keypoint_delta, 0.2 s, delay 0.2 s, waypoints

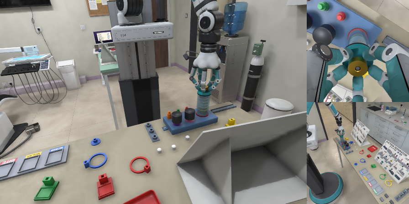R 202 288 636, 0 100 0, 99 0 -11, 35, tips 0 -26 146, 24 -8 146, 15 20 146, -15 21 146, -24 -8 146. Base. Camera 1319, -3 48 88, 100 7 0

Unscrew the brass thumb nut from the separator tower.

R499500500505500525497500475t500500500i501499500m500501500r500500500l500500500
